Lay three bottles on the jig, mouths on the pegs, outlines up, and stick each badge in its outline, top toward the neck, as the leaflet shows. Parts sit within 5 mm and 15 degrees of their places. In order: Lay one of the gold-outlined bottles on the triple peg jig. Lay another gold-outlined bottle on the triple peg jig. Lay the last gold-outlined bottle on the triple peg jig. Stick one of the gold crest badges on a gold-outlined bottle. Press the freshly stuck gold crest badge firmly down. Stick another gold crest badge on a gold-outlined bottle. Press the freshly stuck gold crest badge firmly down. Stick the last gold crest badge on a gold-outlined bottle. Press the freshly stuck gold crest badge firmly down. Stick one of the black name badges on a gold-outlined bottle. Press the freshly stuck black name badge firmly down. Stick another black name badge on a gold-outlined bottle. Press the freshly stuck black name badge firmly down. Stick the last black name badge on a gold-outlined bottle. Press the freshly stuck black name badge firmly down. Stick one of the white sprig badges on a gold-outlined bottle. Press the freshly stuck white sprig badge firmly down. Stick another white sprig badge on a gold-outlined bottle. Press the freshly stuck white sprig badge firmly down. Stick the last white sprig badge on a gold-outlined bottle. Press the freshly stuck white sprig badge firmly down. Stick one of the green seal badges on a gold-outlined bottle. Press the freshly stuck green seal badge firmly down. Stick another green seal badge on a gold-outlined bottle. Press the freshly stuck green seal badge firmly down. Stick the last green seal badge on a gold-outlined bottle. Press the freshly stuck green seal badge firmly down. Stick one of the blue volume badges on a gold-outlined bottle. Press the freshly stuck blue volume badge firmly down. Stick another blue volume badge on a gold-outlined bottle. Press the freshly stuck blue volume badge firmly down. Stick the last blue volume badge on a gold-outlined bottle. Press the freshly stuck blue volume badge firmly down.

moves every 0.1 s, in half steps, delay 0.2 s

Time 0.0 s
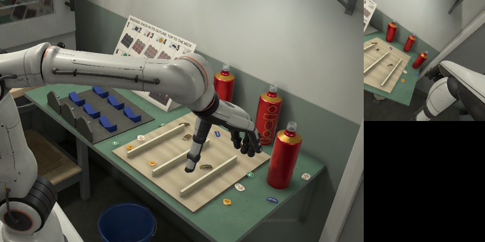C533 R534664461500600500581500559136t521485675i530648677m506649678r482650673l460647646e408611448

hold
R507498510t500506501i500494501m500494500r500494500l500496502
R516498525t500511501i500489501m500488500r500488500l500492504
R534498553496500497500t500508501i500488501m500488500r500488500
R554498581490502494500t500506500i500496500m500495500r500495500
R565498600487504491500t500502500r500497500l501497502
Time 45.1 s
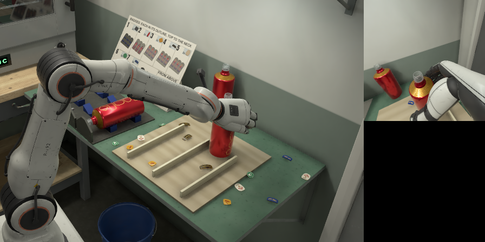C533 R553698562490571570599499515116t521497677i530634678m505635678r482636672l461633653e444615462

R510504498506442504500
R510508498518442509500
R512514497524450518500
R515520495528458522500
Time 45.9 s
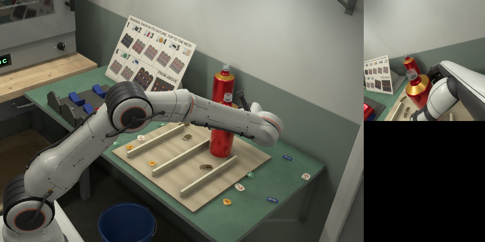C533 R554702561437555555566501575114t521498677i530633678m505634678r483635672l461632653e481640468

R507526501519478526500t500503500
R505524502516482525500i500498500m500500499
R504520503512486521500t501500500m500499500
R501514502509490515500t500503500i500497500m500498500
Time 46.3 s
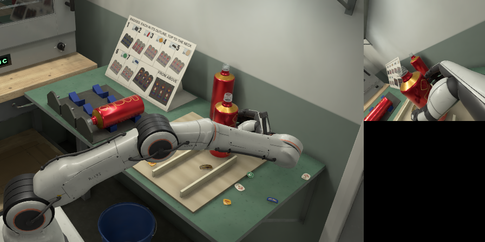C533 R555707561419534547551500586101t521505677i530626678m506628678r483627672l461629654e496664472

R498506501505494511500t501511500i500493500m500496500r500494500l500495501
Rt500503500i500496500m500497500r500495500l500493501
Rt500504500i500495500m500495500r500495500l500493500
Rt499503500i500495500m500495500r500495500l500496500
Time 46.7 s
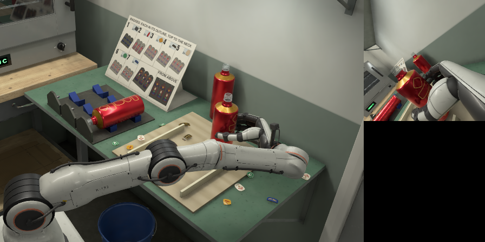C533 R556710561412522542543501590093t521510677i530623678m506626678r483625672l461628655e501683474

Rt500503500i500495500m500495500r500495500l500496500
Rt500503500i500495500m500495500r500495500l500495500
Rt500503500i499500500m500495500r500495500
Rt500499500i500501500m500495500r500495500l499495500
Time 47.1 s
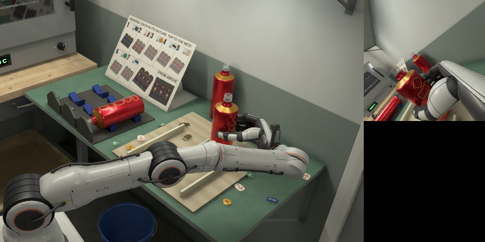C533 R556710561412521542543501590083t521515677i530617678m506620678r483618672l461620655e501683474

Rt500500499i500499500m500499500l499499500
Rt501512499i500493500m500497499r500499500
Rt501524498i500487499m500494499r500497500
Rt502531496i500484498m500492498r500496500
hold
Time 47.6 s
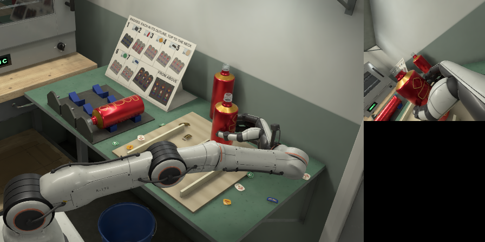C533 R556710561412521542543501590078t521517676i530616678m506616678r483614672l461615655e501683474

R496492500t502531495i500482498m500489498r500495500l500497500
R494476501
R482454509500498496500
R461434521501494488500r500495499
R437424534502488481500
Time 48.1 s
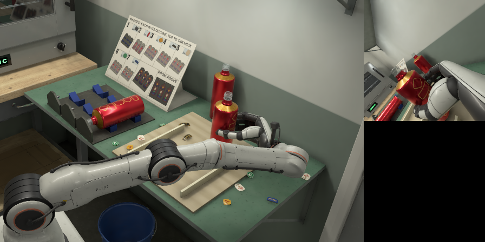C533 R555707561412521542543501590077t521517676i530615678m506615678r482614673l461612655e501682474

R415428549501482475500
R403442557499480470500
R396454560500478467500
R390460563503476463500
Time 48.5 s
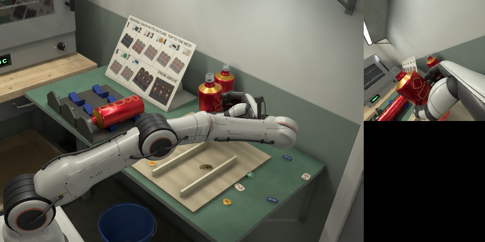C533 R540694570412534534533494594077t521517677i530615678m505615678r482613672l461612655e494664477

R392468562501476460500
R390470563502472457500
R393474559503470454500
R394478561502470453500
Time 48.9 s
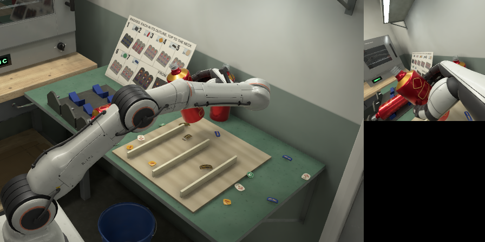C533 R517688583421559519513486598077t521517677i530615678m505615678r482613672l461612655e480648484

R395478558502472453500
R390482558503470450500
R391486556503470450500
R391492556502470453500
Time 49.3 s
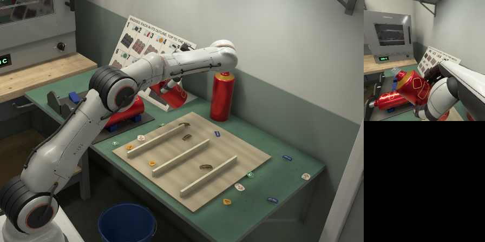C533 R495686596445583504485486598077t521517677i530615678m506615678r482613672l461612655e466638491

R391498556503470454500
R391506556504472456500
R390512554505474458500
R394526552504476461500
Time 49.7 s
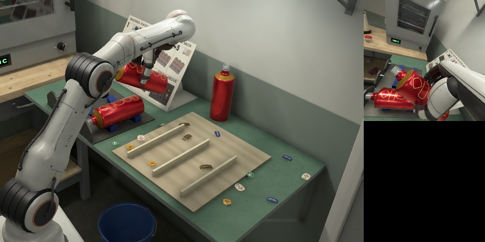C533 R472687609479598495459496591077t522517677i530615678m506615678r482613672l461612655e451632496

R398540550503476463500
R409558545503478468500
R425574538504482471500
R439584526504484476500t500531495i499482498m500491499
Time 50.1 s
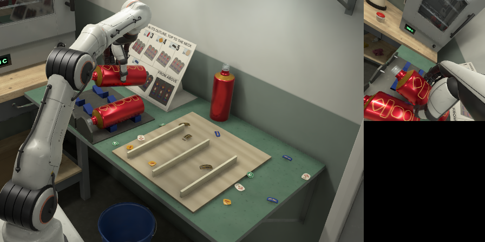C533 R451695621509599494443510582077t522517677i530615678m506615678r482613672l461612655e437631501

R462584513504486480500
R481572507504490485500
R494548501503494492500
R499524498
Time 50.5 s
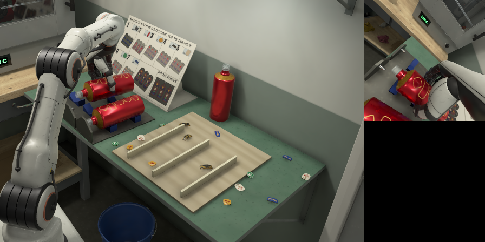C533 R440713627527596497437520575077t522518677i529615678m505615678r482613672l461612655e429633505

hold
Rt499531495m501490498r501495500
hold
hold
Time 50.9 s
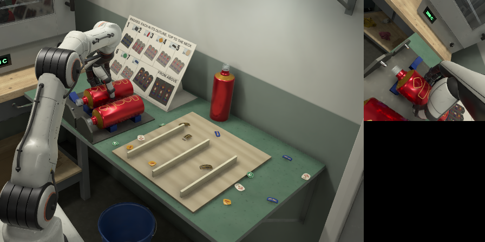C533 R440719627529596499436521574077t522518677i529615678m505615678r482613672l461612655e428633506

hold
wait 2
R502494495
hold
hold
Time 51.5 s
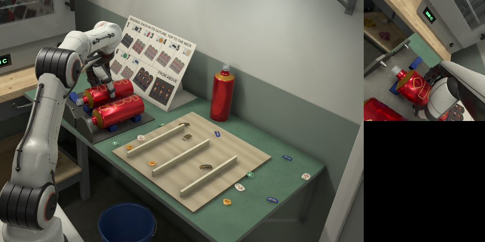C533 R440719627529596499436521574077t522517677i530615678m506615678r482613673l461612655e428633506

hold
R498496496t498531495
R497500493501500497500
R495502489503498496500
R494502487503498496500
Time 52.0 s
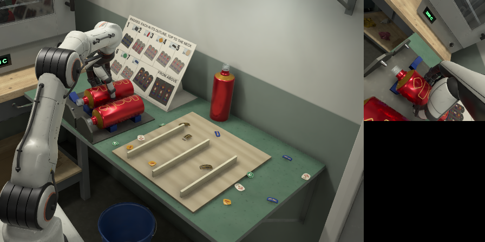C533 R440719627529596499436521574077t522517677i530615678m506615678r482613673l461612655e428633506

R498504492
R498506496
R499506498
R498506496
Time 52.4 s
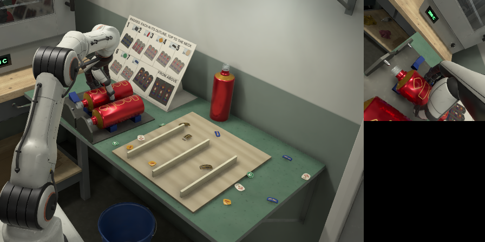C533 R440721626531595500435521573077t521517677i530615678m506615678r482613673l461612655e427631504

R500506496
R498494496
hold
R501494497
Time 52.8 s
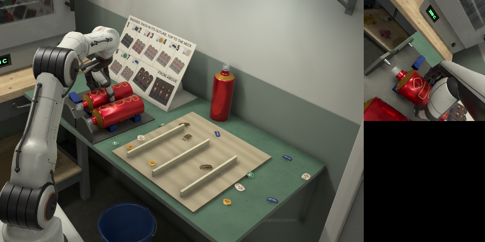C533 R440723626531595500436521573077t521518677i529615678m506615678r482613673l461612655e427632505

R501494497
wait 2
R497494493
R490494487
R483494482
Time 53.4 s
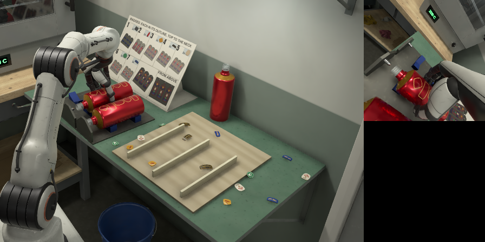C533 R440723626531595500435521573077t521517677i530615678m506615678r483613673l461612655e427632505

R479494479
R480494481
R483494482
R490494489
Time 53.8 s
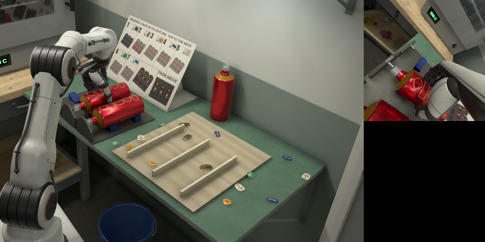C533 R437722623531595500435521573077t521517677i530615678m506615678r482613673l461612655e426629502

hold
R499494498
hold
hold
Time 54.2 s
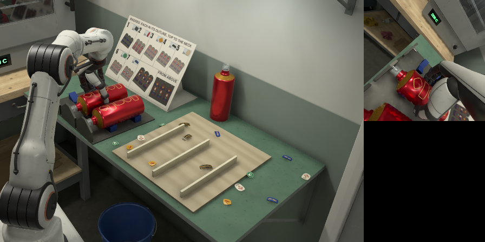C533 R435722621531595500435521573077t521517677i530615678m506615678r482613673l461612655e425628500

R498494496
R498498496t500524497i500487499m500493499r500496499
Rt500508500i500496500m500497500r500499500
R498496496t500499500i500501500m500501500r500501500l500501500
Rt500499500i500501500m500501500r500501500l500502500
Rt500499500i500502500m500502500r500502500l500503500
Rt500498500i500502500m500502500r500502500l500503500
Rt500494500i500505500m500505500r500507500l500506500
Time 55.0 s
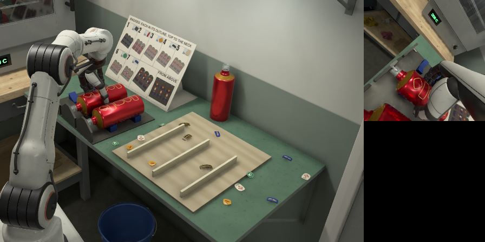C533 R434722621531595500435521573080t521515677i530617678m506617679r482614673l461613655e425628500

Rt500496500i500504500l500510500
Rt501498500m500502499
Ri500499500
R500494496t501501500i500499500
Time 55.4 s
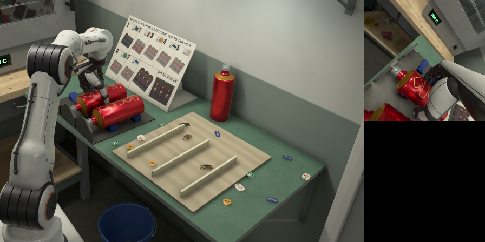C533 R434722621531595500435521573089t520511677i530622678m506622679r482621673l461621655e425628500

R496478497
R493454499t500497500i500503500m500503500r500503500l500502500
R490428498t500491500i500509500m500509500r500509500l501504499
R489416496t500487500i500513500m500513500r500513500l501508497
